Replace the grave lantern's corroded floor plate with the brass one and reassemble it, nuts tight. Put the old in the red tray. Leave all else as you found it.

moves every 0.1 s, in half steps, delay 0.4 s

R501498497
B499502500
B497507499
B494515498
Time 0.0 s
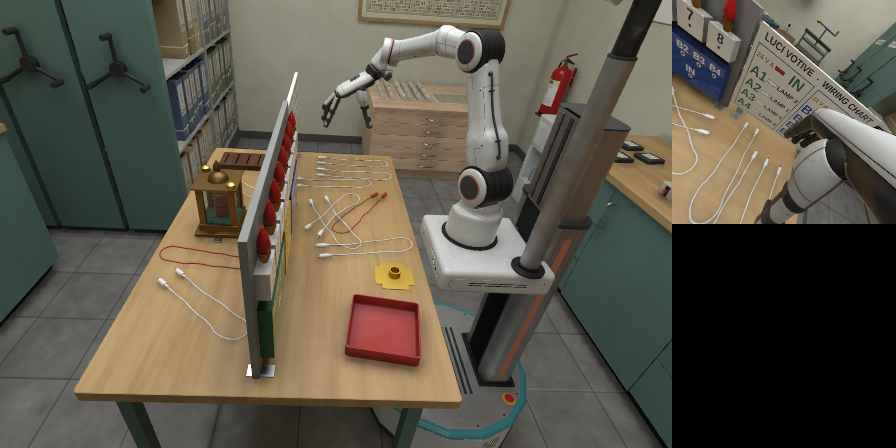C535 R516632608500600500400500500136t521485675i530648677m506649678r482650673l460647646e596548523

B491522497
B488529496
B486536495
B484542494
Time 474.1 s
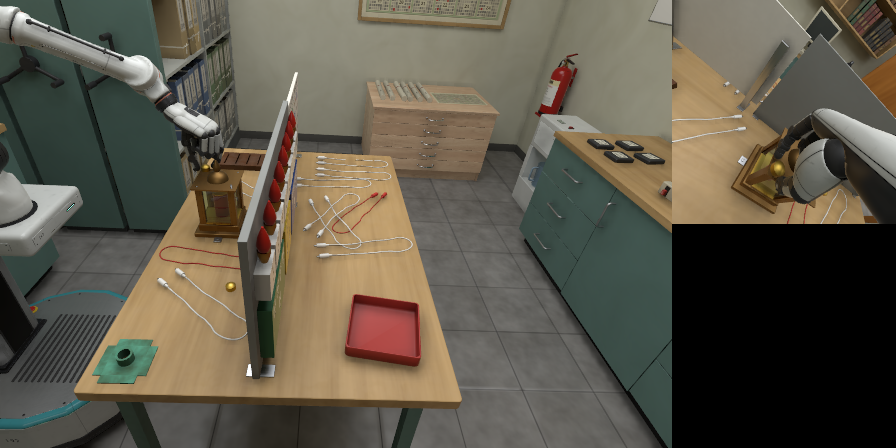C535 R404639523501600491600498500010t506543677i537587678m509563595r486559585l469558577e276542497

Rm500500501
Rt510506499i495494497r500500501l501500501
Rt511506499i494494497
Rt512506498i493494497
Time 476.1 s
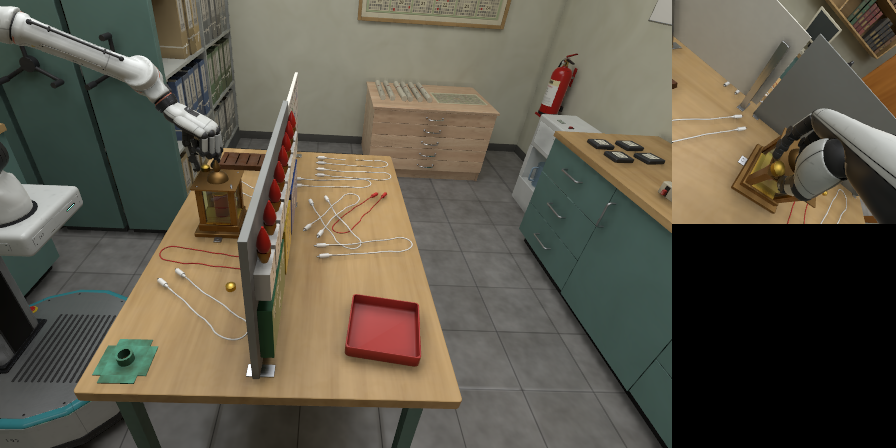C535 R404639523501600491600499500007t504546677i539585678m509563599r486559589l469558580e276542497

Ri495494498
Rt511505499i494494497
Rt512506498i494494497
Rt513506498i493494497
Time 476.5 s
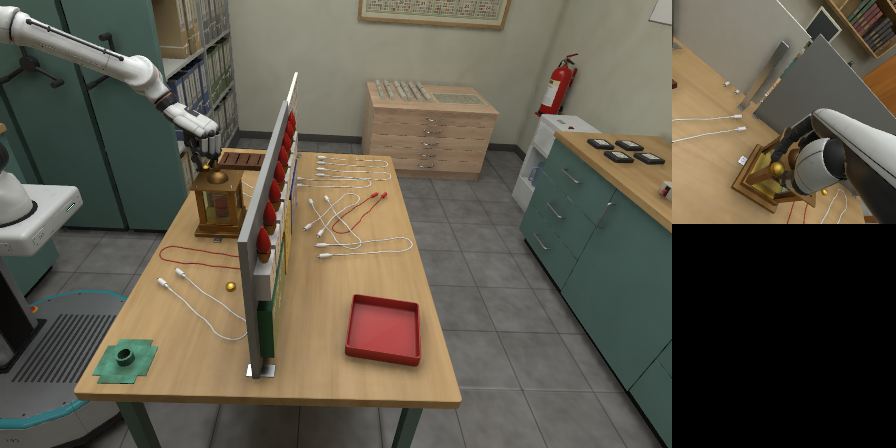C535 R404639523501600491600499500000t505552677i538579677m509563599r486559589l469558580e276542497

Rt514507498i493493497
Rt513508497i493492496
Rt512510497i495491496
Ri497490497
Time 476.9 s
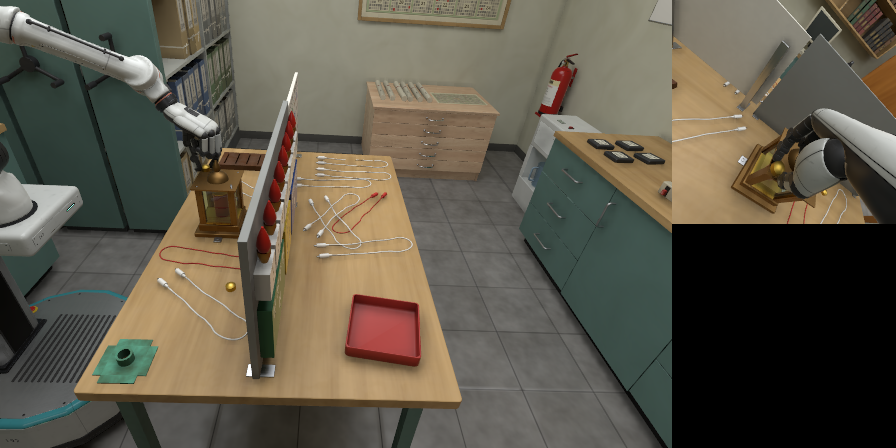C535 R404639523501600491600499500004t509548677i533583678m509563599r486559589l469558580e276542497

Rt504498500i497502500
Rt502495500i498505500
Rt500495500i500504500
Rt494498500i506502500
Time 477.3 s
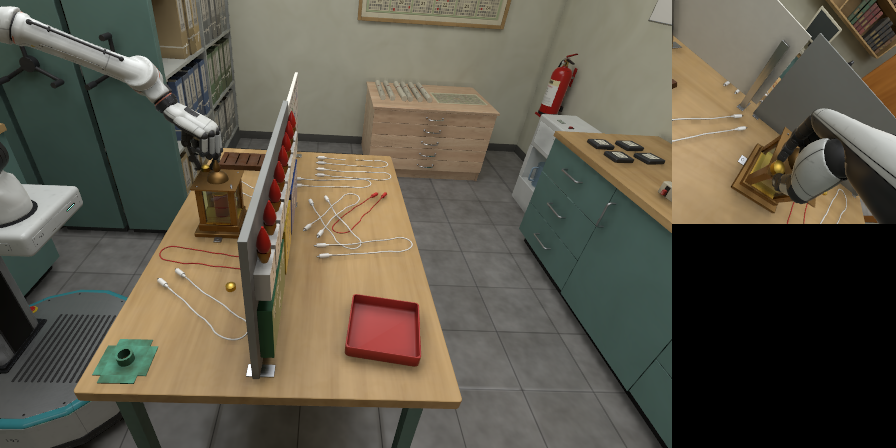C535 R404639523501600491600499500009t519544677i524586678m509563599r486559589l469558580e276542497

Rt487503500i513498500
Rt483508500i516493500
Rt487510500i512491500
Rt496510499i505491499
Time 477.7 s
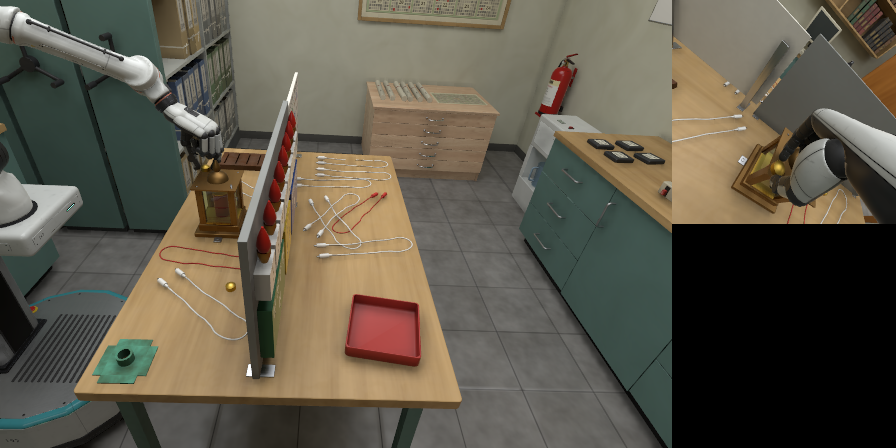C535 R404639523501600491600499500016t521540677i523591678m509563599r486559589l469558580e276542497

Rt504510499i497490498
Rt509511499i494489497
Rt510506500i495493498
Ri496494498
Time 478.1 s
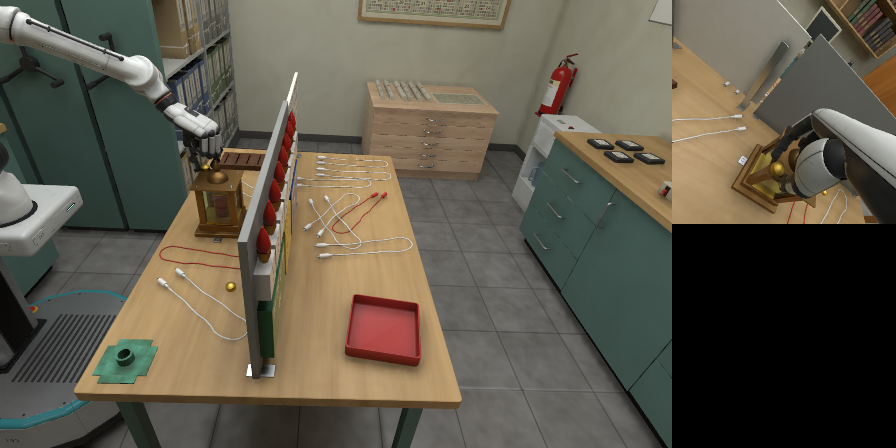C535 R404639523501600491600499500004t502548677i540583678m509563599r486559589l469558580e276542497

Rt511505499i495494497
Rt512505499i494494497
Rt513506498i493494497
Rt513507498i492493497
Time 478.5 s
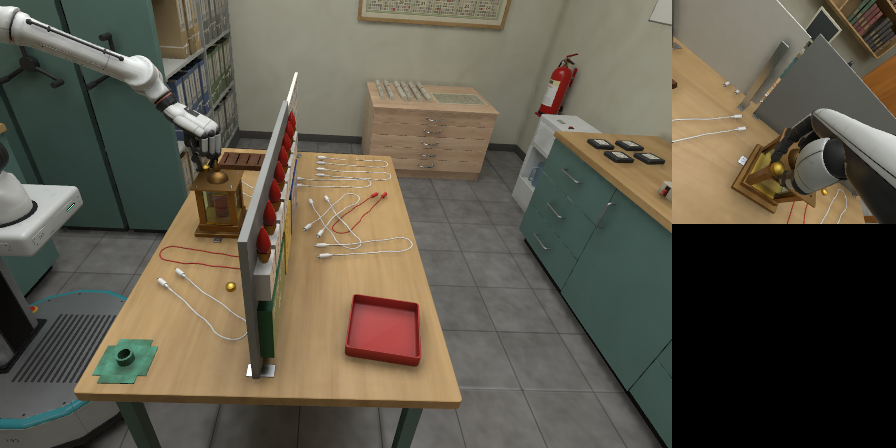C535 R404639523501600491600499500000t505552677i538579678m509563599r486559589l469558580e276542497

Rt514508497i493492496
Rt513509497i494491496
Rt511511497i496490496
Rt505499500i497501500
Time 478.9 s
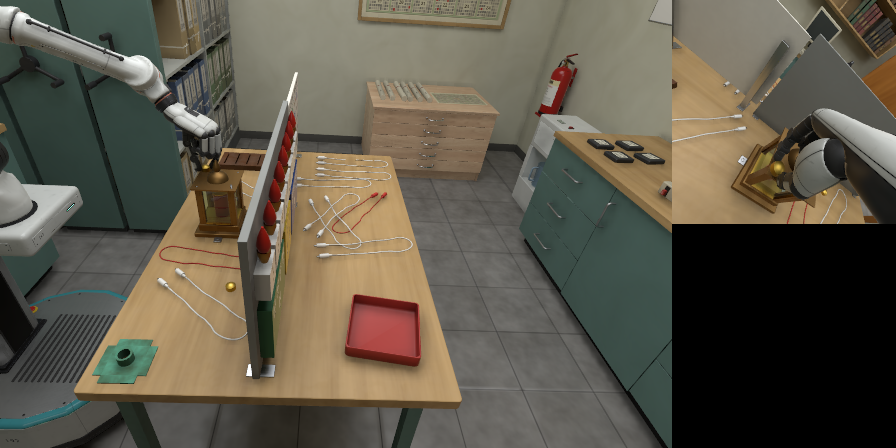C535 R404639523501600491600499500005t510547677i532584678m509563599r486559589l469558580e276542497

Rt503496500i499504500
Rt502495500i500505500
Rt497497500i503503500
Rt489501500i510499500
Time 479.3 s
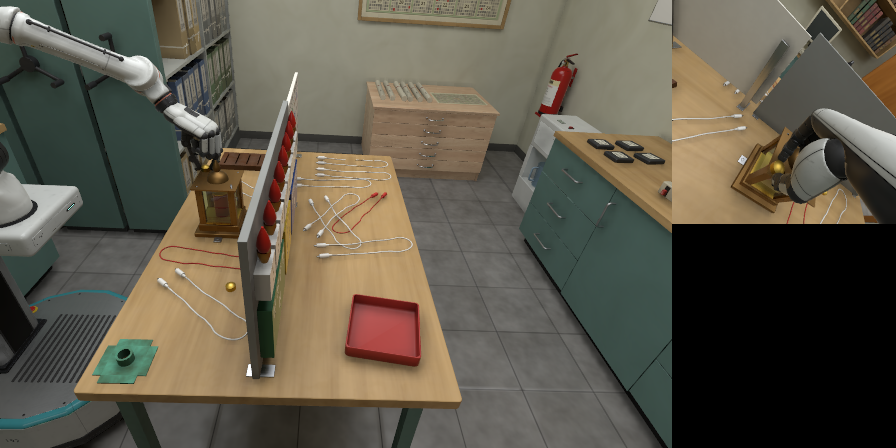C535 R404640523501600491600499500009t520544677i523587678m509563599r486559589l469558580e276542497

Rt483506500i515494500
Rt484509500i515491500
Rt492509499i507492499
Rt502510499i500491498
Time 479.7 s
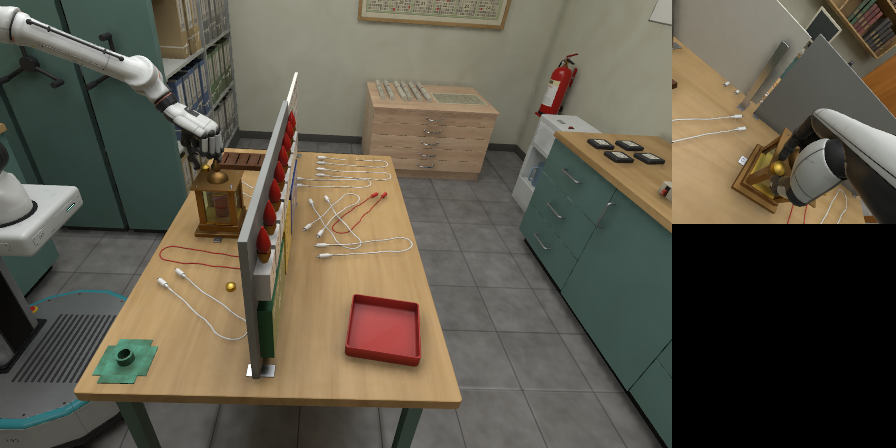C535 R404639523501600491600499500016t519540677i525591678m509563599r486559589l469558580e276542497

Rt508511499i494489497
Rt509510499i494489497
Rt509506500i495493498
Rt510505499i495494497
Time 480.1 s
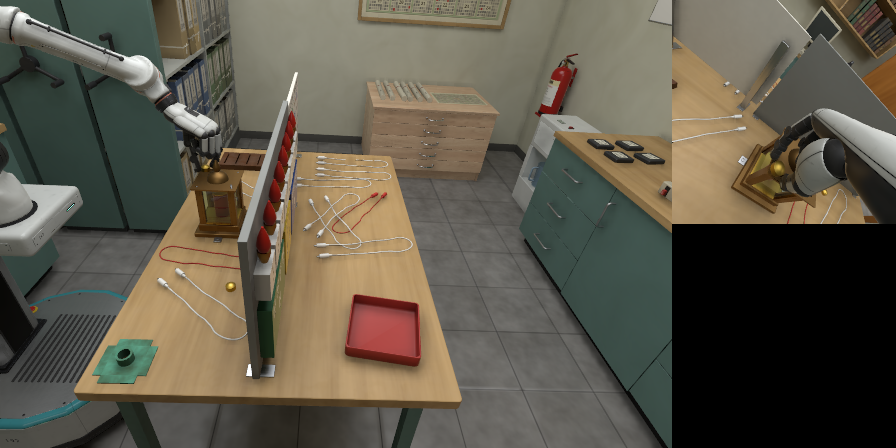C535 R404639523501600491600499500002t502549677i541582678m509563599r486559589l469558580e276542497

Rt511505499i494494497
Rt512505498i493494497
Rt513506498i493494497
Rt513507498i493493497
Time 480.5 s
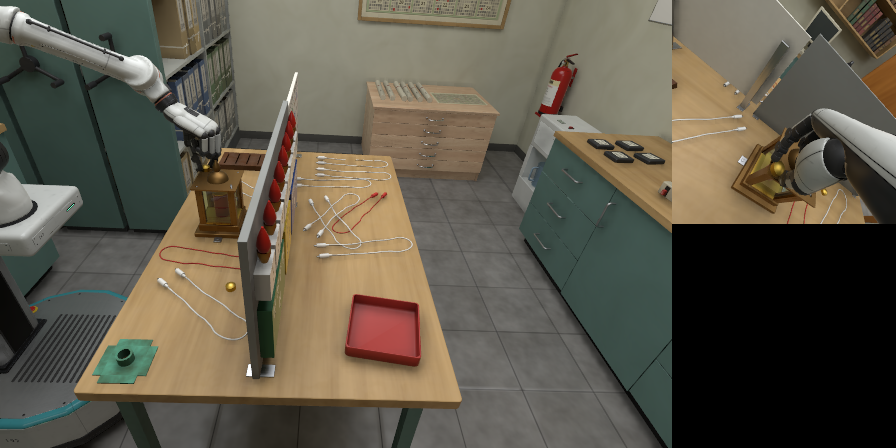C535 R404639523501600491600499500000t505551677i537579678m509563599r486559589l469558580e276542497

Rt513509497i494491496
Rt512510497i495490496
hold
Rt503498500i498502500
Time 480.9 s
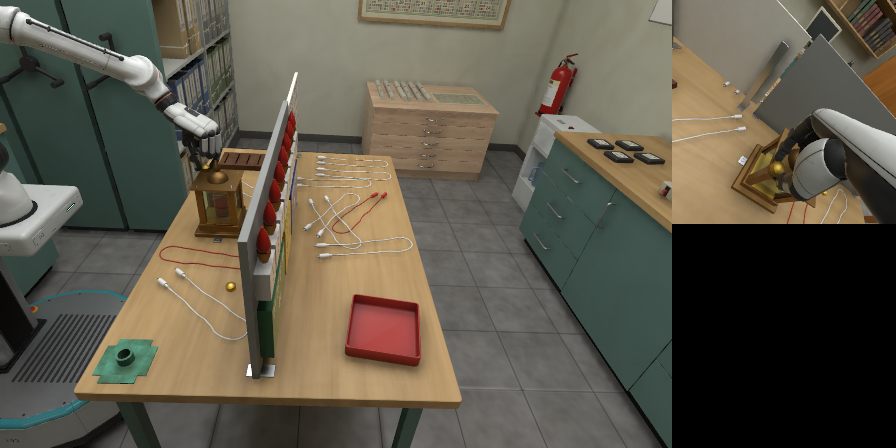C535 R404639523501600491600499500006t512546677i530585678m509563599r486559589l469558580e276542497

Rt501495500i500505500
Rt499495500i502504500
Rt493498500i508502500
Rt486504500i514497500
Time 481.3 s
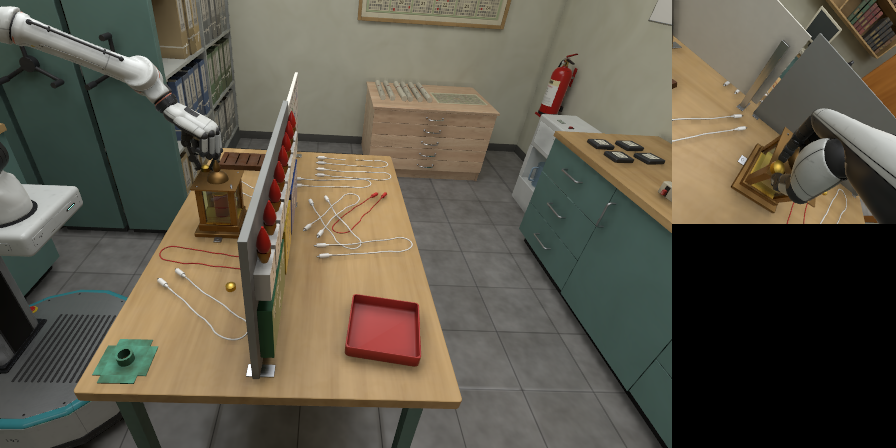C535 R404639523501600491600499500009t521544677i522587678m509563599r486559589l469558580e276542497

Rt483509500i516492500
Rt488510500i510491500
Rt497510500i502491499
Rt506511499i496490498
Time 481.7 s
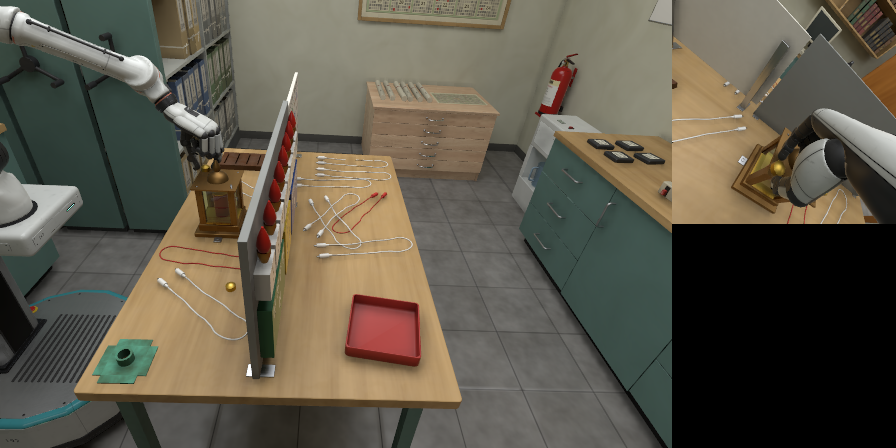C535 R404639523501600491600499500016t517539677i528591678m509563599r486559589l469558580e276542497

Rt509511499i494489497
Rt510506500i495493498
Rt510505499
Rt511505499i495494497
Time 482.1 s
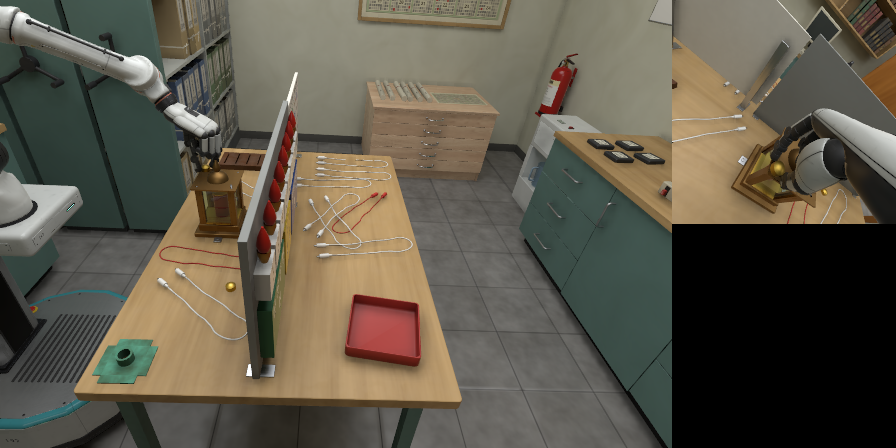C535 R404639523501600491600499500000t503551677i540580677m509563599r486559589l469558580e276542497

Rt512505498i494494497
Rt513506498i493494496
Rt513507497i492493496
Rt513509497i493492496
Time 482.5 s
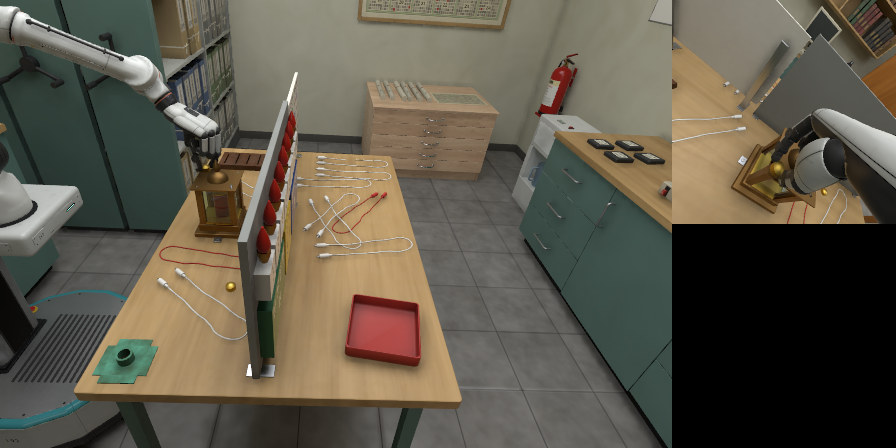C535 R404639523501600491600498500000t506550677i537580678m509563599r486559589l469558580e276542497

Rt512510497i494491497
Ri496490497
Rt504498500i497501500
Rt502495500i499504500
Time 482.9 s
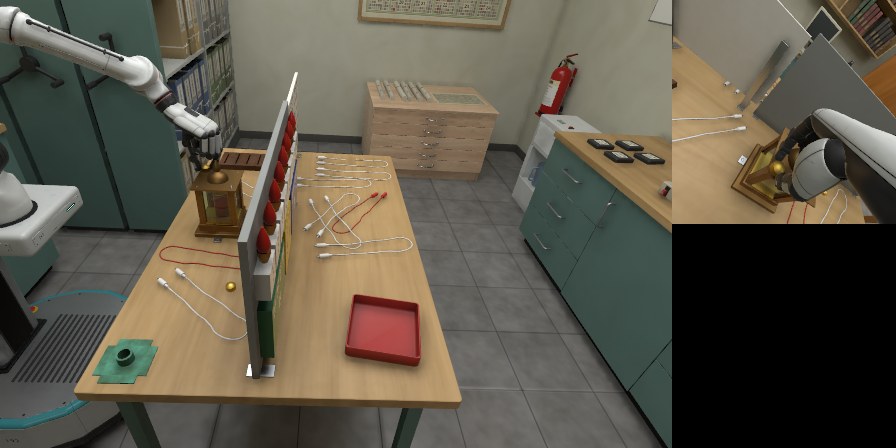C535 R404640523501600491600499500007t514546677i529586678m509563599r486559589l469558580e276542497

Rt501495500i501504500
Rt496498500i505503500
Rt488502500i511499500
Rt483507500i515494500
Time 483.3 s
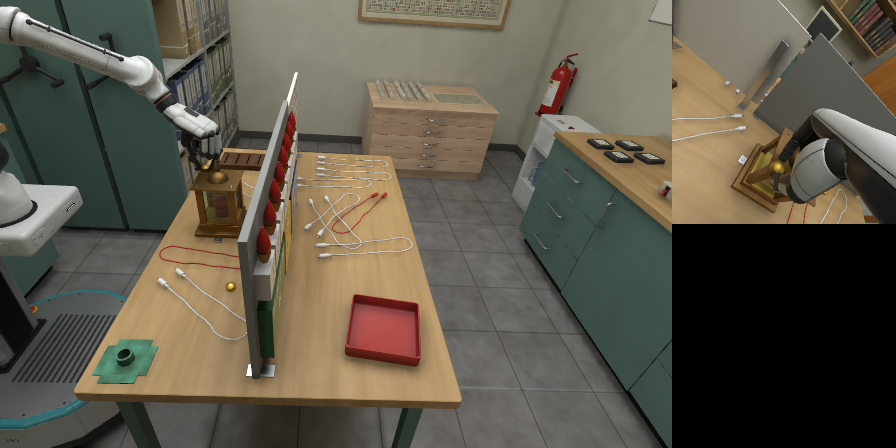C535 R404640523501600491600499500011t520543677i522588678m509563599r486559589l469558580e276542497

Rt485509500i514491500
Rt494509499i506491499
Rt503510499i498490498
Rt509511499i494489497
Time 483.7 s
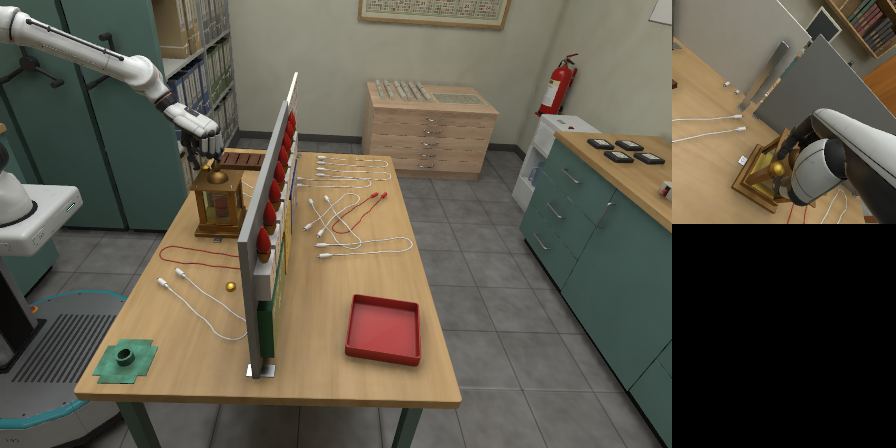C535 R404639523501600491600499500014t513541677i531590678m509563599r486559589l469558580e276542497

Rt510507500i495492498
hold
Rt510505499i495494497
Rt511505499i494494497
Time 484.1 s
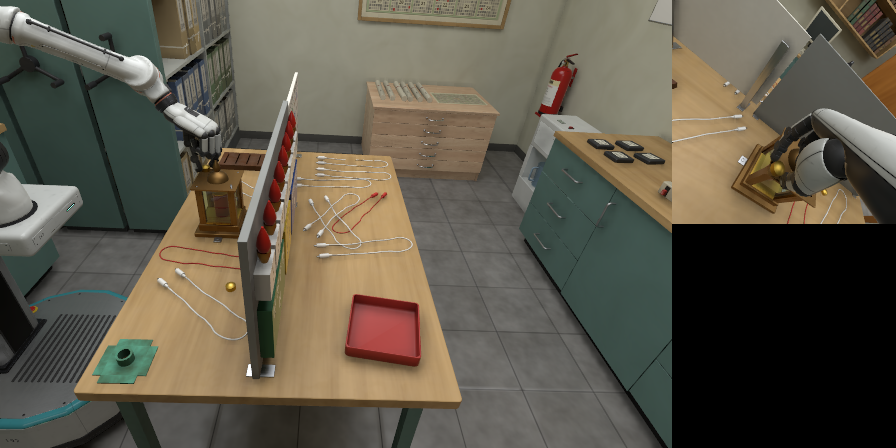C535 R404639523501600491600499500000t504551676i539579677m509563599r486559589l469558580e276542497

Rt512505498i493494497
Rt513506498i493493497
Rt513508497i492493496
Rt513509497i493491496
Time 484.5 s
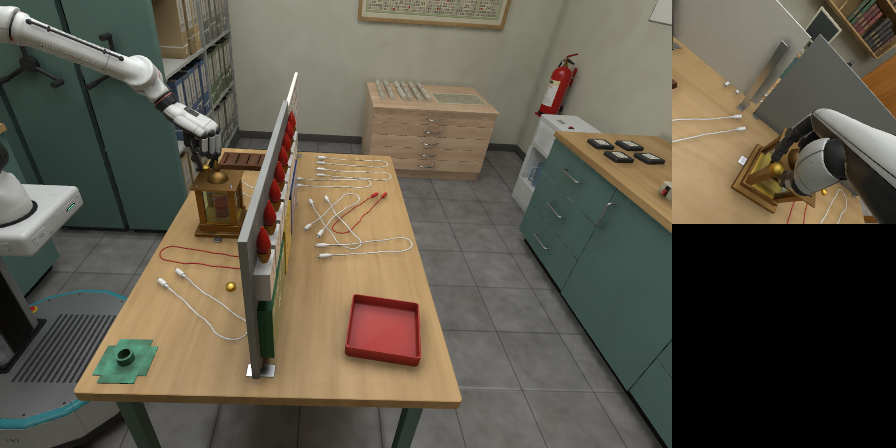C535 R404639523501600491600499500000t507550677i536581678m509563599r486559589l469558580e276542497

Rt512510497i495490496
Rt506499500i497500500
Rt503497500i499503500
Rt502495500i500505500
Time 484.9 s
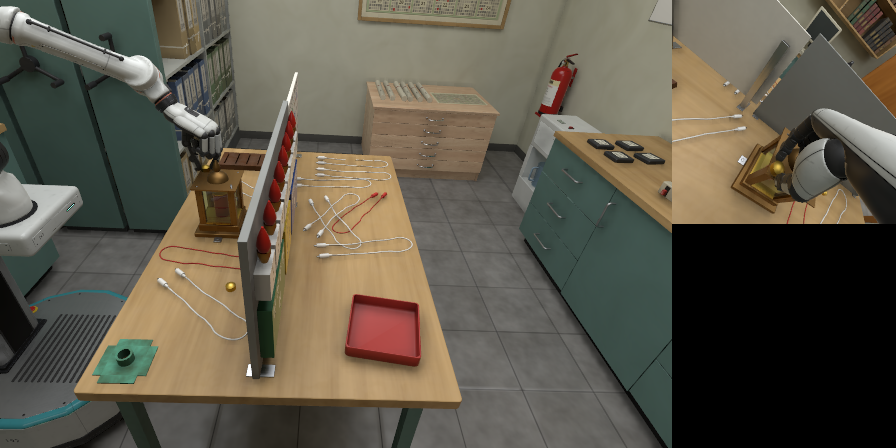C535 R404639523501600491600499500008t515545677i527586678m509563599r486559589l469558580e276542497

Rt498497500i503503500
Rt491500500i509501500
Rt484505500i514495500
Rt484509500i515492500
